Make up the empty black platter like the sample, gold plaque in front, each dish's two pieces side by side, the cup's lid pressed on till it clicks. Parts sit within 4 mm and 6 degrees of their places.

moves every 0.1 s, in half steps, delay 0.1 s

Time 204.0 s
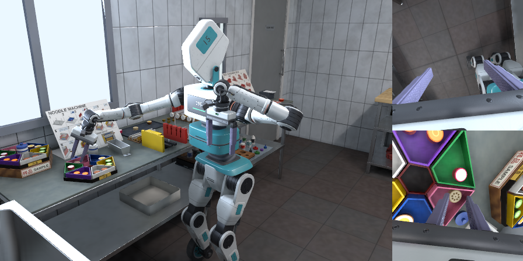C518 R339673662460591505409460510042e411624717 L527631578500600500436500577128e595592564

R530432555501506496500e494490550
R544460578499508494500
R550484593499510494500
R553498598499510492500
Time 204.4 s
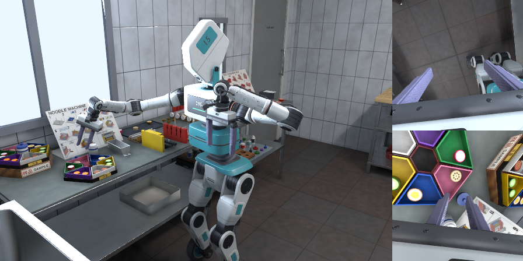C518 R348663677463593506409462516047e411624733 L527631578500600500436500577128e595592564

R553504598499510492500
R553504598499512492500
R551504599499512492500
R551506599499510492500
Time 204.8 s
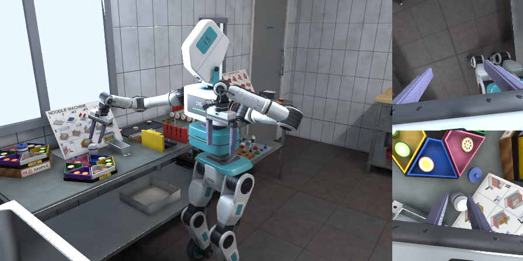C518 R359663698467594508409467524047e416623755 L527631578500600500436500577128e595592564

R551506599499510492500
R549504599499510492500
R547502599499512492500
R547502599497512491500
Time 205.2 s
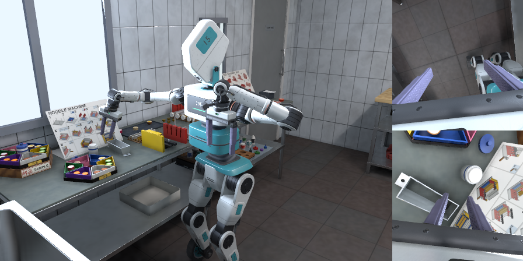C518 R369664720473596509409471531047e427613776 L527631578500600500436500577128e595592564

R547502599497510491500
R545502598497510491500
R543502600497510493500
R543500600497510493500
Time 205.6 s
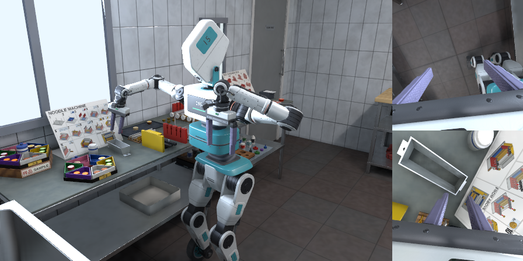C518 R379664742478597509411477539047e445590790 L527631578500600500436500577128e595592564

R543500600497510493500e579438525
R541500602499510494500e574456520
R539502601499510494500
R539502601497510493500
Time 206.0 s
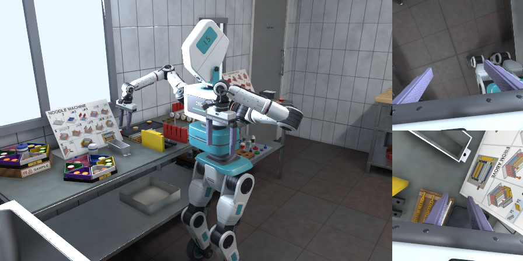C518 R388664764483598509413481546047e462579795 L527631578500600500436500577128e595592564

R539502601497510493500
R537500601497510493500
R537500601497510493500
R537502601499512494500e539502508
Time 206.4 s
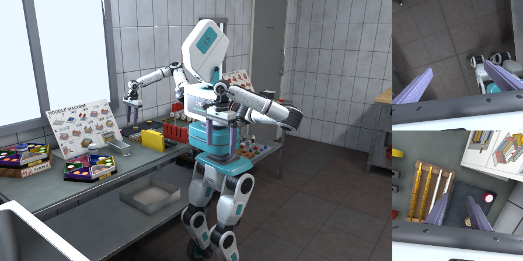C518 R396665786488599507416487553047e474575796 L527631578500600500436500577128e595592564

R535502601499512496500
R532502602497510495500
R532502602497510493500
R533502600497510493500
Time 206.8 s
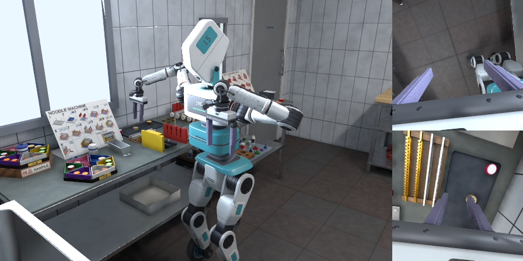C518 R403665809493600505420491560047e479577798 L527631578500600500436500577128e595592564

R530502602499510496500
R530500602499510496500
R530502602497510493500e485530508
R526508601497510495500e476538508
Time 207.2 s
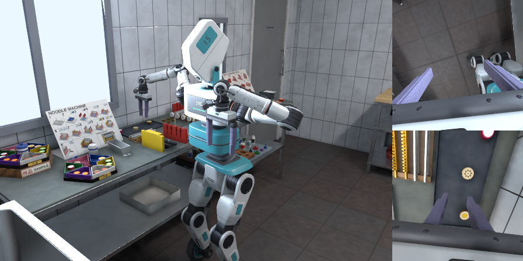C518 R409665831497600502425496566047e478582800 L527631578500600500436500577128e595592564

R525526597499510496500
R523540585499508496500
R513548557
R504546527502502498500
